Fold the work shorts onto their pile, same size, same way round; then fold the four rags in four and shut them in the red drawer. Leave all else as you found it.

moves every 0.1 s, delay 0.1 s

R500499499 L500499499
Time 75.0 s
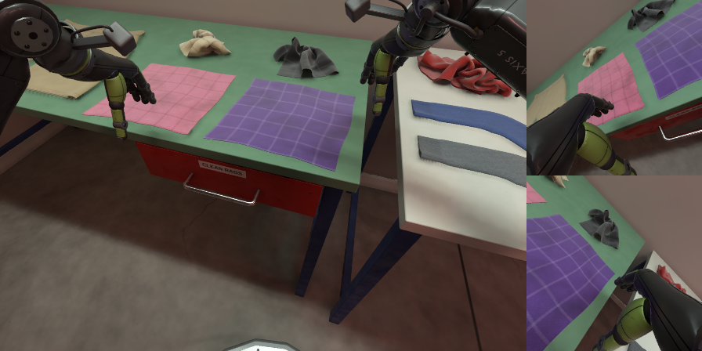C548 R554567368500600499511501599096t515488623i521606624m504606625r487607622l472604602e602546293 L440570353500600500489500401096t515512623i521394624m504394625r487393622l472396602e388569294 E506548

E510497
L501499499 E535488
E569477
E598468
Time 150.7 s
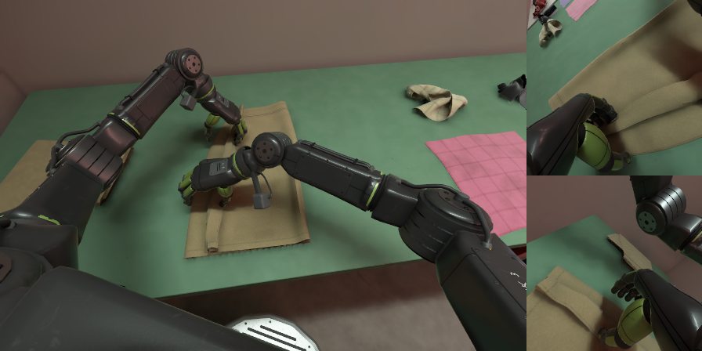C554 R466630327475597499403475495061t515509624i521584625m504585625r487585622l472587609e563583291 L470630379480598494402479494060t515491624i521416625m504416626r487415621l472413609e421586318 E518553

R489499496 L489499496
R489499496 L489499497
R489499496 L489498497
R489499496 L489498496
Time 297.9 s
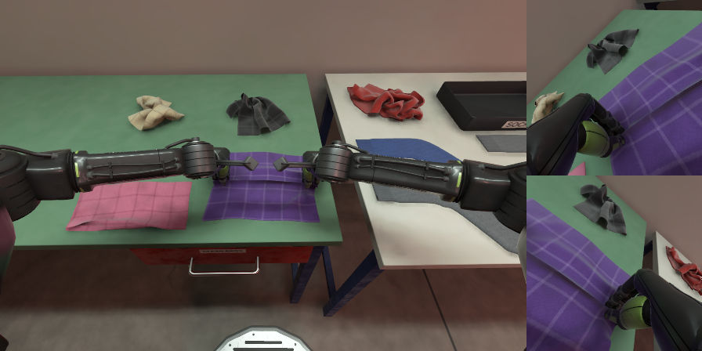C552 R531642357500600498503502600000t515539626i521552626m504552626r487547622l472549609e597575299 L473642359500600501495501400000t516464625i522450626m504450626r487453621l473451609e405571302 E500552

R500483502 L499484500m500505498
R500478503 L499478500500500500500
R500476503 L499476501e498486502
R500477505501500500500 L499478502e498486502
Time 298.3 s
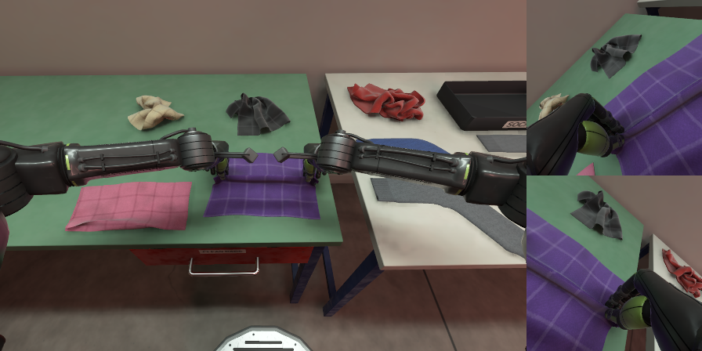C552 R531634358500600498503502600000t515539625i521552626m504552626r487547622l472549609e598571300 L473634359500600500495500400000t516464625i522450626m504451625r487453621l473451609e403567302 E500552

R500479507 L499480505e499489502
R500480509501499500500 L499480507501499500500e500491502
R500480511502499500500 L499480509e502491503
R500481513502499500500 L498480510501499500500e502490503
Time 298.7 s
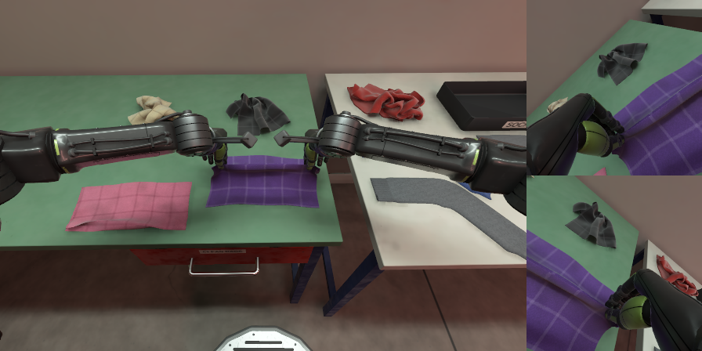C552 R531626361500600500502500600000t515539625i521552626m504552626r487547622l472549609e598568300 L472626362500600501496501400000t516464625i523450626m504451625r487453621l473451609e403564303 E500552

R499482513502499500500 L498481511501499500500
R499481514502499500500 L498481512501499500500
R499481514502499499500 L498482513501499500500
R499481514 L498481513501499500500
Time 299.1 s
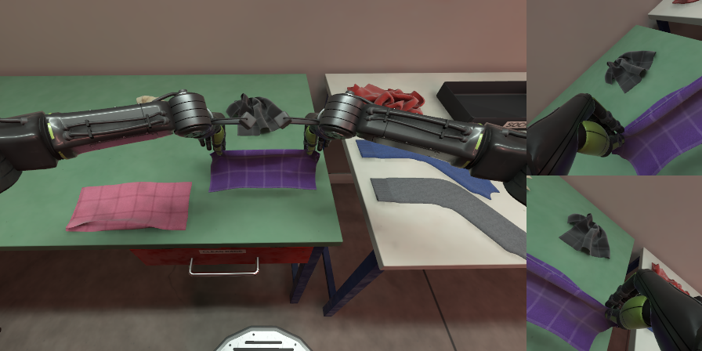C552 R530619368500600502501498600000t515539625i521552626m504552626r487547622l472549609e596564302 L472619368500600502497502400000t516463625i523450626m504451625r487453621l473451609e404560304 E500552

R499482514502499500500 L498482512502498500500
R499482513503499500500 L498482511503498500500
R499482513503499500500e494490505 L498482512503498500500
R499483513503499500500 L498482512503498500500
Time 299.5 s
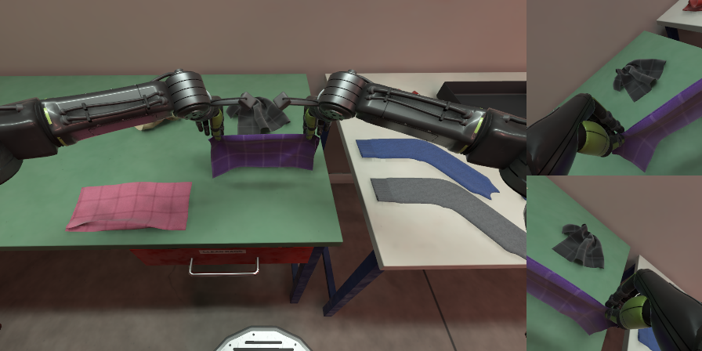C552 R530610375500600506499494600000t515539625i521552626m504552626r487547622l472549609e594560305 L471610374500600506500506400000t516463625i523450626m504451625r487453621l473451609e406556305 E500552

R499486511503499500500 L498486510
R499490507 L498490507502499500500
R500494503 L499494503
hold
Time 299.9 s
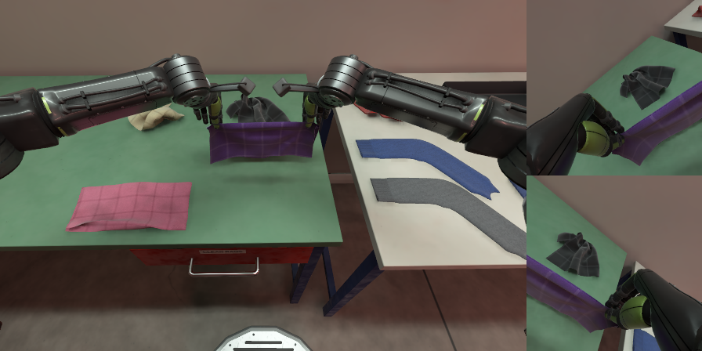C552 R529606379500600508498492600000t515539625i521552626m504552626r487547622l472549609e592558305 L470606378500600509502509400000t516463625i523450626m504451625r487453621l473451609e407555306 E500552

hold
hold
hold
hold
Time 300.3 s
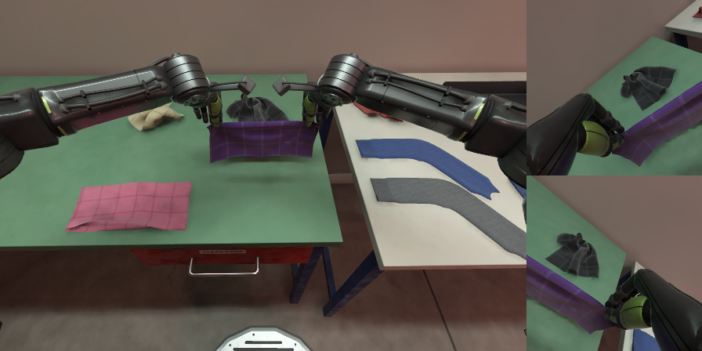C552 R529606379500600508498492600000t515539625i521552626m504552626r487547622l472549609e592558306 L470606378500600509502509400000t516463625i523450626m504451625r487453621l473451609e407555306 E500552

hold
hold
hold
hold
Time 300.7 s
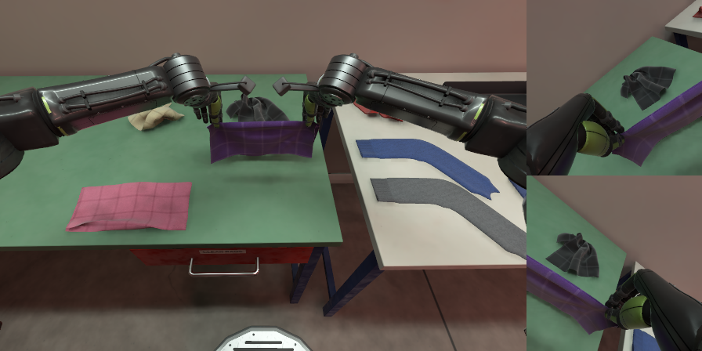C552 R529606379500600508498492600000t515539625i521552626m504552626r487547622l472549609e592558305 L470606378500600509502509400000t516463625i523450626m504451625r487453621l473451609e407555306 E500552

hold
hold
hold
hold
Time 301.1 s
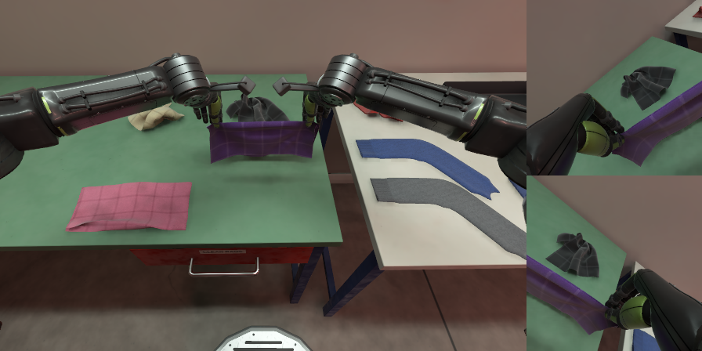C552 R529606379500600508498492600000t515539625i521552626m504552626r487547622l472549609e592558305 L470606378500600509502509400000t516463625i523450626m504451625r487453621l473451609e407555306 E500552

hold
hold
hold
hold
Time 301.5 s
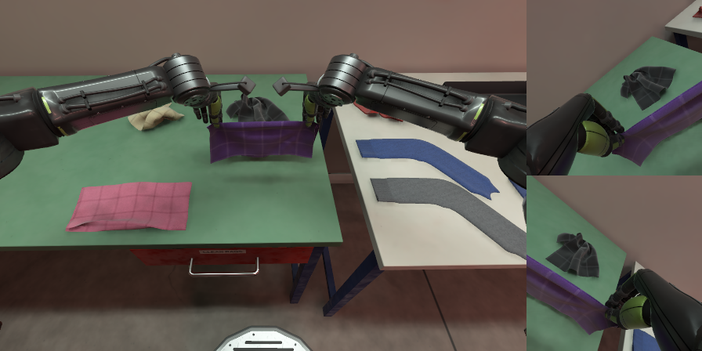C552 R529606379500600508498492600000t515539625i521552626m504552626r487547622l472549609e592558305 L470606378500600509502509400000t516463625i523450626m504451625r487453621l473451609e407555306 E500552

hold
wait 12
R500501495501500500500 L499501495
R500504490 L499504490501500500500
R501507485501500500500 L500507486
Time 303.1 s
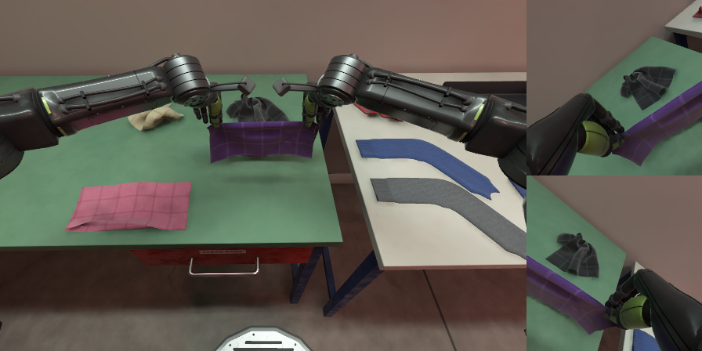C552 R529607378500600509498491600000t515539625i521552626m504552626r487547622l472549609e593559305 L470607377500600509502509400000t516463625i523450626m504451625r487453621l473451609e406555305 E500552

R501508482501500500500 L500509482501500500500e495503497
R501509481502500500500 L500509481502500500500
R501510481 L500509481502500500500
R501510481501500500500 L500510481501500500500
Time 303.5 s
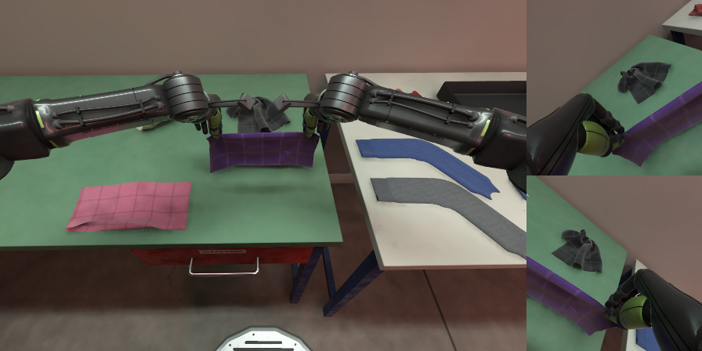C552 R529610372500599511498489599000t515539625i521552626m504552626r487547622l472549609e596561303 L470610371500599511502511401000t516463625i523450626m504451625r487453621l473451609e403556304 E500552

R500510482501500500500 L500511481501500500500
R501510482502500500500e506504495 L500511481502500501500
R501510481502500500500 L500511481502500501500
R501510481502500500500 L500510481502500500500
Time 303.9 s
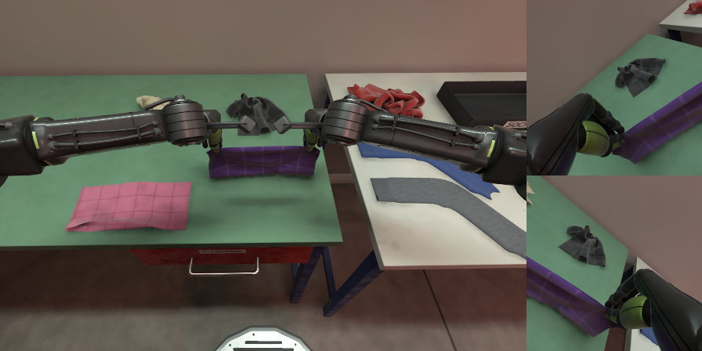C552 R529615364500599513498487599000t515539625i521552626m504552626r487547622l472549609e599563300 L471615363500599513502513401000t516463625i523450626m504451625r487453621l473451609e400560302 E500552

R501511481502500500500 L500510481502500500500
R500511481 L500511482502500500500
R500510481502500500500 L499511482502500500500e496506496
R501511482502500500500 L500511482e497505497
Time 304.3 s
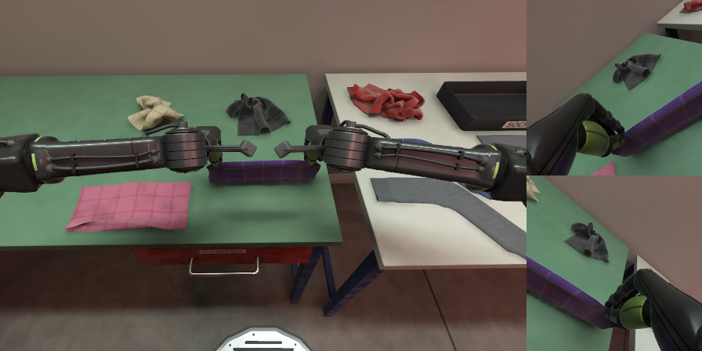C552 R529620357500599516498484599000t515539625i521552626m504552626r487547622l472549609e602567298 L471620355500599516502516401000t516463625i523450626m504451625r487453621l473451609e398563300 E500552

R501511482502500500500 L500511482502500500500e498506497
R501512482 L500512482502500501500e498511496
R501512482501500500500 L500512482502500501500e498511496
R501512482502500500500 L500512483502500500500e499511496
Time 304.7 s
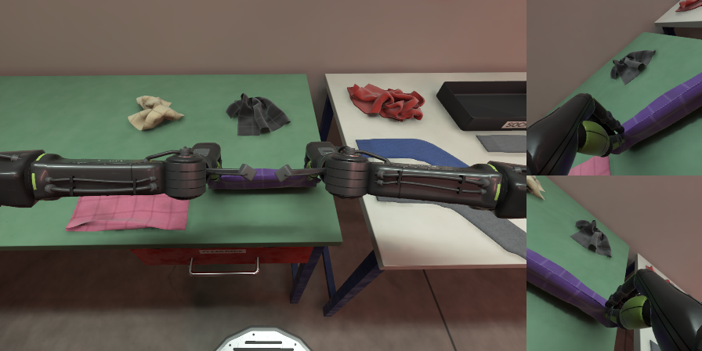C552 R530626348499598519498481598000t515539625i521552626m504552626r487547622l472549609e604572295 L471626347500598519502519402000t516463625i523450626m504451625r487453621l473451609e397568298 E500552

R501513483502500500500 L500512483502500500500e500509497
R500512483502500500500 L500513482
R500512482502500500500 L500513482502500500500
R500513482 L500513482
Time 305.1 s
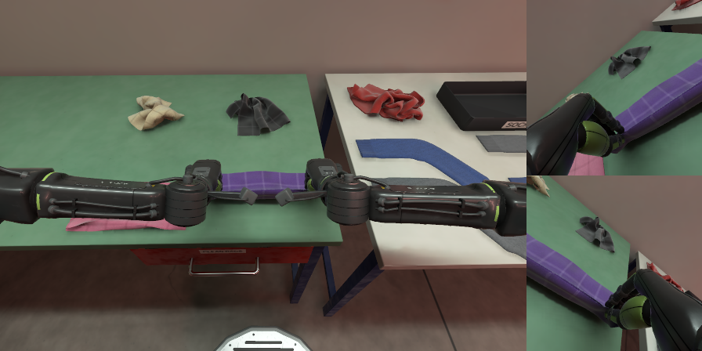C552 R530631342499598522498478598000t515539625i521552626m504552626r487547622l472549609e605575293 L471631341500598522502522402000t516463625i523450626m504451625r487453621l473451609e397571297 E500552

R501512483502500500500e501508495 L500512483502500500500
R501512482e500507496 L500512483
R500512483502500500500 L500512482502501501500
R500509486 L500509486
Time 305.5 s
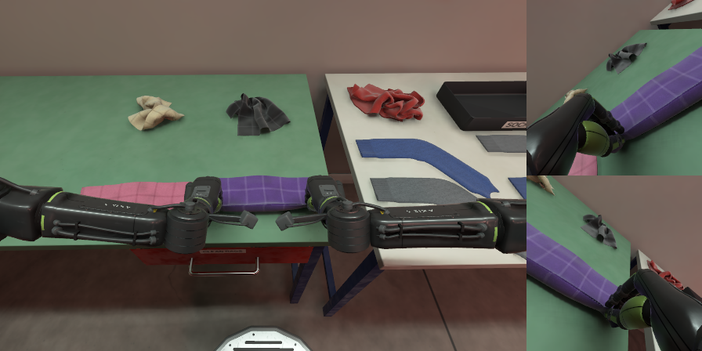C552 R530637333499597525498475597000t515539625i521552626m504552626r487547622l472549609e605581290 L471637333500597524502524403000t516463625i523450626m504451625r487453621l473451609e397578294 E500552

R500506490 L500507490501500500500
R501503494 L500504494
hold
hold
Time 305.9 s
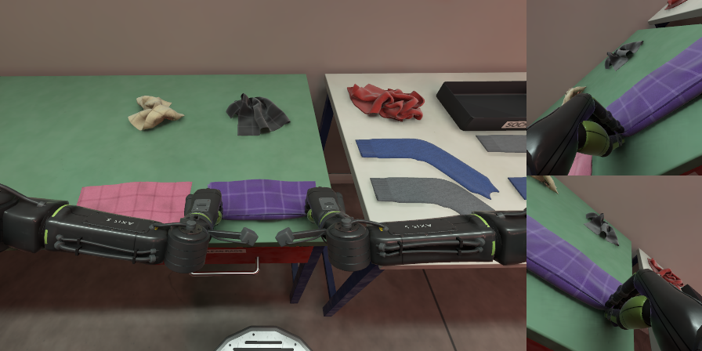C552 R530640330499597526498474597000t515539625i521552626m504552626r487547622l472549609e605582289 L471640329500597526502526403000t516463625i523450626m504451625r487453621l473451609e397580293 E500552

hold
hold
R500499498499500500500t501515495i499492497m500498498r500503500l499503500 L499499498499500500500t500485495i498507497m500500499r500497501l499497501
R500500498497500500500t500498499i500508501m500511500r499514502l497511502 L499499497497500500500t499501499i499492501m500489501r499485502l497486502
R500500497495500499500t500479500i500520501m500524500r499529501l498529501 L499499496494500500500t499519500i499475502m500470503r497468502l498473501
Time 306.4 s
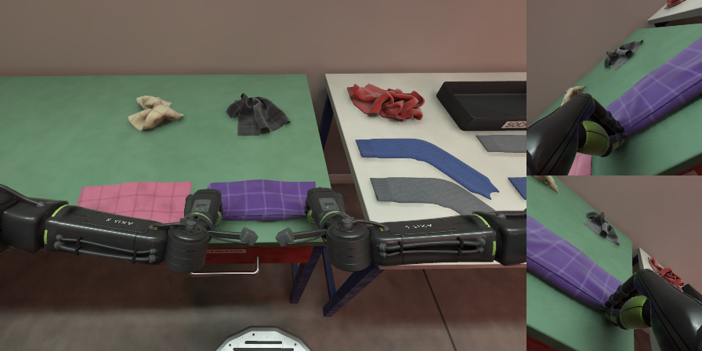C552 R530640330499597524498476597000t515539625i521553626m504553626r487549622l472550609e605582289 L471640329500597524502524403000t516463625i522450625m504450625r487451622l472450610e397580293 E500552

R501499495493500499500t501478499i500527499m500527499r500530500l501531500 L500499495492500500500t499525500i499471501m500470501r499470500l501470499
R500498493492500500500t500475499m500519499r501520498 L501499494492500500500t500523500i499476499m501479499r501481499l502479498e500494503
R499499492492500500500t500487499i500512498m500509499l502510498 L500499493492500500500t500511499i500487498r502492498e500493503
R499499492492500500500r501503499l501503499 L500499492492500499500i500495498l501496499e498494501
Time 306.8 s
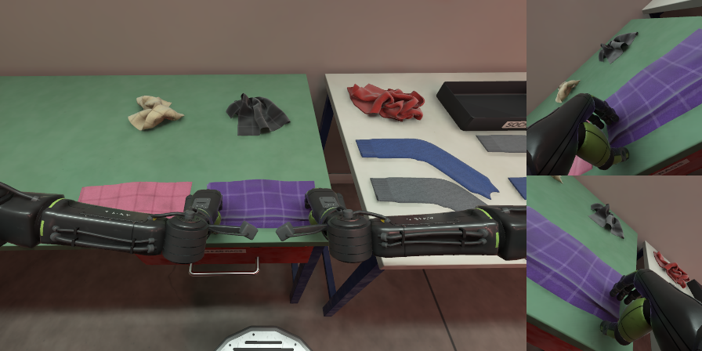C552 R530640327500599514498486599048t515516624i521579626m504580625r487579622l472582610e606581289 L471640326500599513502513401050t515486625i521422627m504420626r486420623l472419610e397578294 E500552

R500499491492500500500r500502500 L500499491492500499500i500498499e499495501
R500499490492499500500 L501500490492500500500
R500499489492499500500 L501499489492500500500
R500499488492500500500 L501499488492500500500
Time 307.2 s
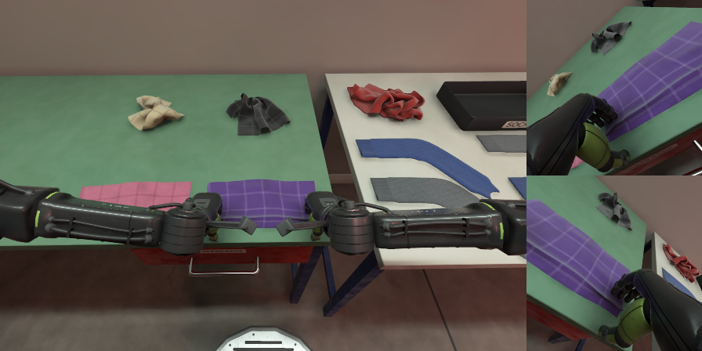C552 R530640323500600502498498600054t515512624i521581625m504581625r487582622l472583609e606579290 L471640322500600501502501400054t515488624i521419625m504419626r487418622l473416609e396576294 E500552

R500500488492500500500 L500499487493500500500
R500500489494500500500 L500499489494500500500
R500499492496500500500 L500500492495500500500
R500499495497500500500
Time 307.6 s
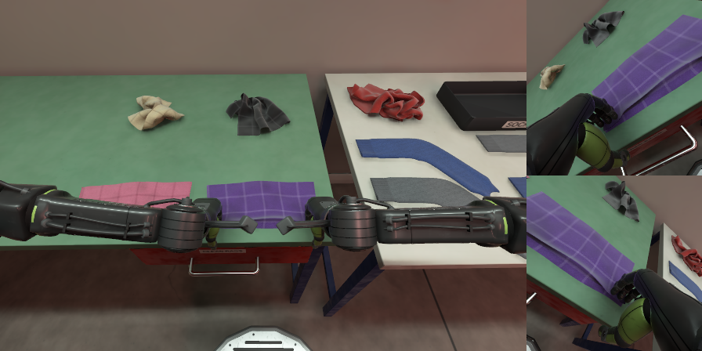C552 R530640318500600491498509600054t515512624i521581625m504581625r487582622l472583609e606578290 L471640317500600490502490400054t515488624i521419625m504419626r487418622l473416609e396575294 E500552

Re500496502 L500499498
hold
hold
hold
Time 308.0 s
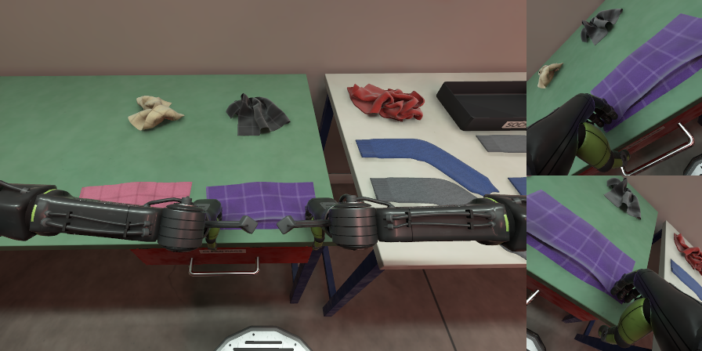C552 R530640317500599489498511599054t515512624i521581625m504581625r487582622l472583609e606577290 L471641316500599490502490401054t515488624i521419625m504419626r487418622l473416609e396575294 E500552

hold
hold
R499499499 Lm499499500
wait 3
R500491501501500500500 L500491500
